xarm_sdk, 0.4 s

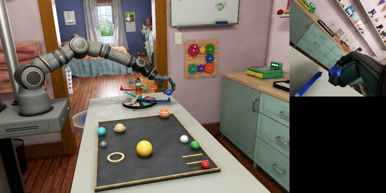R 713 123 85, 27 -6 -96, 94 -21 28, 28, tips 12 18 104, 18 58 105, 3 59 105. Base. Camera 403 -1028 421, 14 95 -29, 99 -17 -5
arm.set_servo_cartesian([712.8, 122.9, 85.0, 163.9, 0.2, 77.4])
arm.set_gripper_position(299)
arm.move_thumb(12.5, 17.6, 104.3)
arm.move_index(17.8, 58.2, 105.0)
arm.move_middle(3.1, 58.8, 105.3)
base.move(0.0, 0.0, 0.0)

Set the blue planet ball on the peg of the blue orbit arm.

arm.set_servo_cartesian([717.6, 144.0, 77.6, 163.8, -0.1, 77.7])
arm.set_gripper_position(143)
arm.move_thumb(13.4, 31.7, 101.3)
arm.move_index(17.9, 51.0, 102.9)
arm.move_middle(3.8, 52.7, 103.5)
base.move(-0.1, 0.1, 0.0)
